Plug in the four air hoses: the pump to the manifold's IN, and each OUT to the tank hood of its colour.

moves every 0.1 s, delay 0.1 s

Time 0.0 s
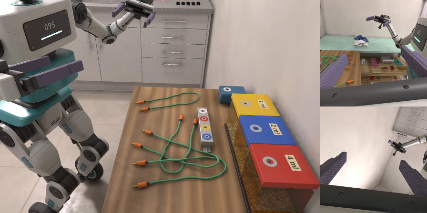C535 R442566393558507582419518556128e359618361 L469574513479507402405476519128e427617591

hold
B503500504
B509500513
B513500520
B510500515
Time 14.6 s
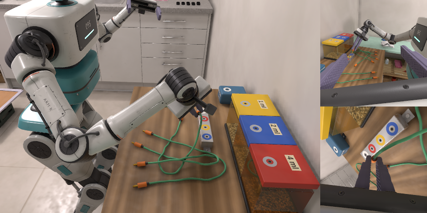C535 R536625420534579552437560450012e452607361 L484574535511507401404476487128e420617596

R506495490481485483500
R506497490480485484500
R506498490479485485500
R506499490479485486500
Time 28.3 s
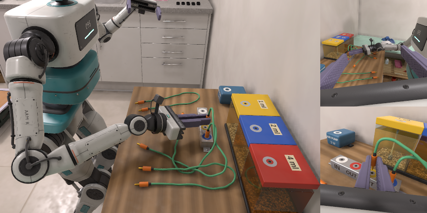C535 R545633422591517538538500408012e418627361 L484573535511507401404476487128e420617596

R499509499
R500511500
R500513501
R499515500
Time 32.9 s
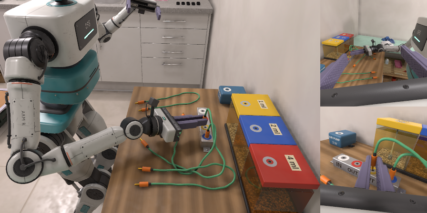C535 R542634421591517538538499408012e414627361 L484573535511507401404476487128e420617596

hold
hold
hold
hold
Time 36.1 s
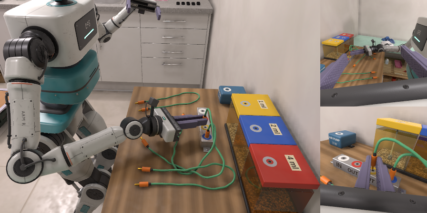C535 R542634421591516538538499408012e414628361 L484573535511507401404476488128e420617596

hold
hold
hold
hold
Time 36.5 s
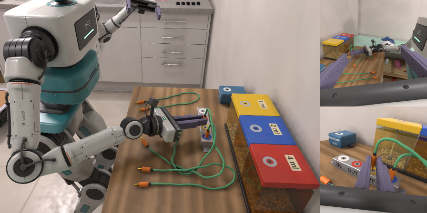C535 R542634421591516538538499408012e414628361 L484573535511507401404476488128e420617596

hold
hold
hold
hold
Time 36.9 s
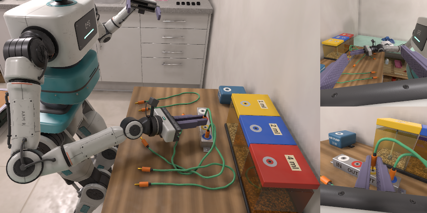C535 R542634421591516538538499408012e414628361 L484573535511507401404476488128e420617596

hold
hold
hold
hold
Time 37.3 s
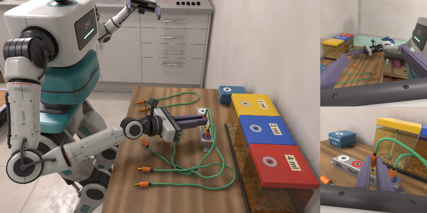C535 R542634421591516538538499408012e414628361 L484573535511507401404476488128e420617596

hold
hold
hold
hold
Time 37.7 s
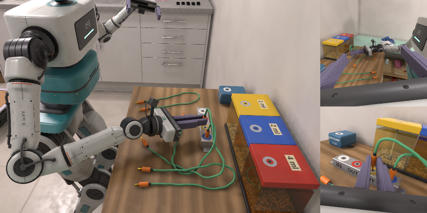C535 R542634421591516538538499408012e414628361 L484573535511507401404476488128e420617596

hold
hold
hold
hold
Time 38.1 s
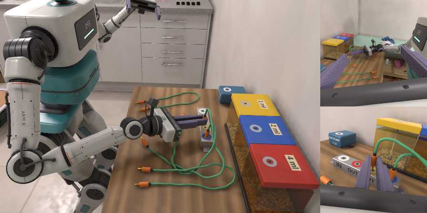C535 R542634421591516538538499408012e414628361 L484573535511507401404476488128e420617596

hold
hold
hold
hold
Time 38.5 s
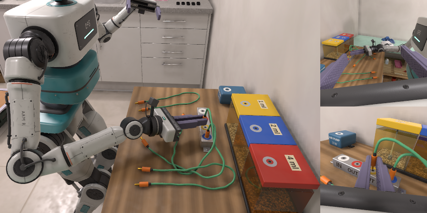C535 R542634421591516538538499408012e414628361 L484573535511507401404476488128e420617596

hold
hold
hold
hold
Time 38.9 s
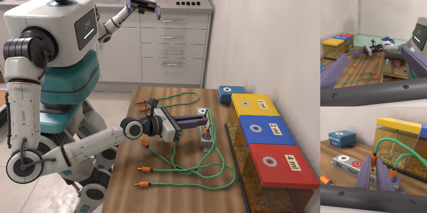C535 R542634421591516538538499408012e414628361 L484573535511507401404476488128e420617596

hold
hold
hold
hold
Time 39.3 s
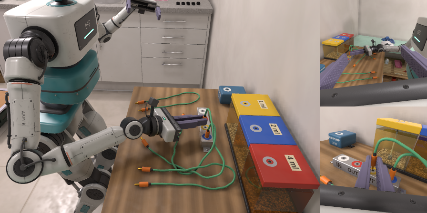C535 R542634421591516538538499408012e414628361 L484573535511507401404476488128e420617596

hold
hold
hold
hold
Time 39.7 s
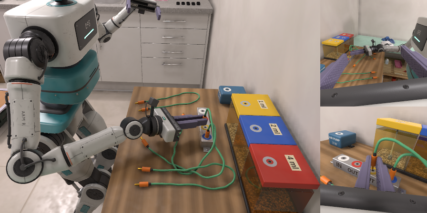C535 R542634421591516538538499408012e414628361 L484573535511507401404476488128e420617596

hold
hold
hold
hold
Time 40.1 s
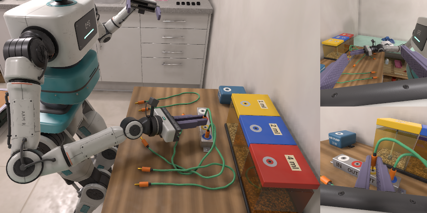C535 R542634421591516538538499408012e414628361 L484573535511507401404476488128e420617596

hold
hold
hold
hold
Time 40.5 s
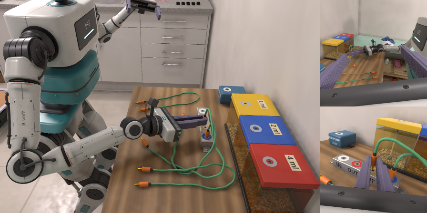C535 R542634421591516538538499408012e414628361 L484573535511507401404476488128e420617596

hold
hold
hold
hold
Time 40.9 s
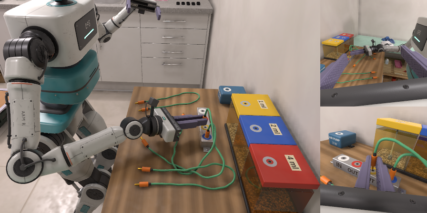C535 R542634421591516538538499408012e414628361 L484573535511507401404476488128e420617596

hold
hold
hold
hold
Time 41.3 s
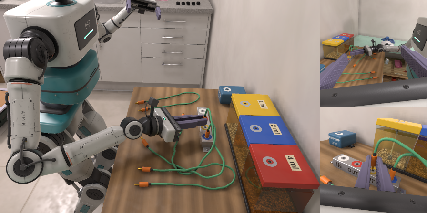C535 R542634421591516538538499408012e414628361 L484573535511507401404476488128e420617596

hold
hold
hold
hold
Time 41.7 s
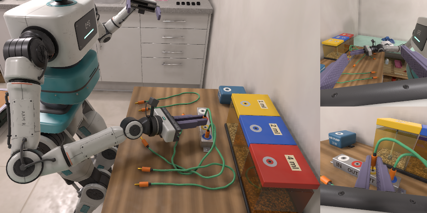C535 R542634421591516538538499408012e414628361 L484573535511507401404476488128e420617596

hold
hold
hold
hold
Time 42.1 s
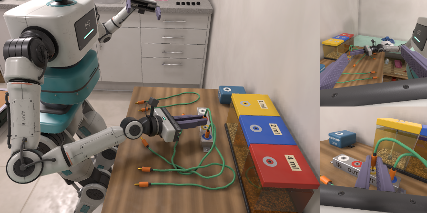C535 R542634421591516538538499408012e414628361 L484573535511507401404476488128e420617596

hold
hold
hold
hold
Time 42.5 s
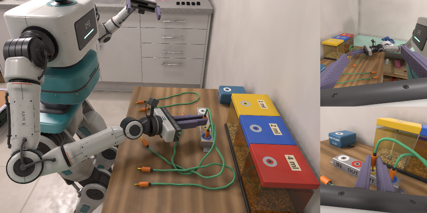C535 R542634421591516538538499408012e414628361 L484573535511507401404476488128e420617596

hold
hold
hold
hold
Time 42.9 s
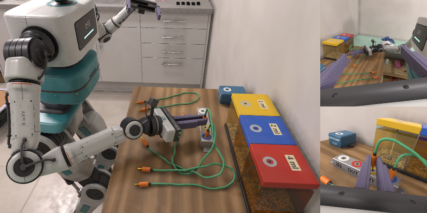C535 R542634421591516538538499408012e414628361 L484573535511507401404476488128e420617596

hold
hold
hold
hold
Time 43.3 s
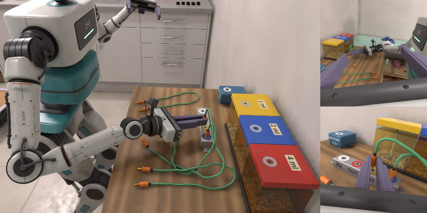C535 R542634421591516538538499408012e414628361 L484573535511507401404476488128e420617596

hold
hold
hold
hold
